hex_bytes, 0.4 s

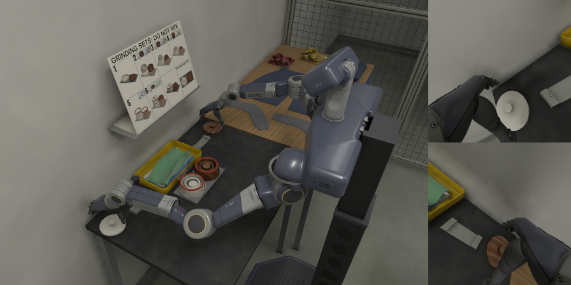R -6 1083 1517, 1 100 0, -87 1 50, 96, tips 15 -20 119, 21 111 122, 4 114 121, -12 114 118, -27 106 101. L -401 1103 912, 0 100 1, 87 0 -50, 96, tips 15 19 120, 21 -112 122, 4 -113 121, -12 -114 118, -28 -109 99. Base. Camera 1170, 0 63 78, 100 -1 0

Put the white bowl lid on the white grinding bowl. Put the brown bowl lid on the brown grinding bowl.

5DD8FA8F78008008000008008008008008008008008008008008008008008008008047FF7FF800800800000800800800800800800800800800800800800800800800800800800
